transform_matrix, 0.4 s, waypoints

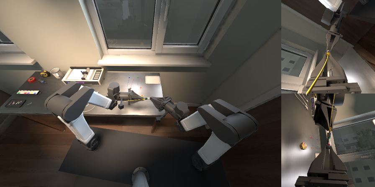R 359 -19 198, 66 75 -5, 29 -19 94, 12. L 339 42 216, 20 -97 -12, -59 -2 -81, 8. Camera 26 10 716, 58 8 -81, 14 -99 0
right matrix: -0.696 0.294 0.655 0.359 0.627 -0.195 0.754 -0.019 0.349 0.936 -0.049 0.198; gripper: 0.012
left matrix: -0.781 -0.592 0.198 0.339 -0.230 -0.022 -0.973 0.042 0.581 -0.805 -0.119 0.216; gripper: 0.008

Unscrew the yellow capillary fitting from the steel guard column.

right matrix: -0.696 0.293 0.655 0.359 0.628 -0.195 0.754 -0.018 0.348 0.936 -0.048 0.197; gripper: 0.002
left matrix: -0.771 -0.603 0.204 0.339 -0.230 -0.035 -0.973 0.042 0.594 -0.797 -0.112 0.216; gripper: 0.024
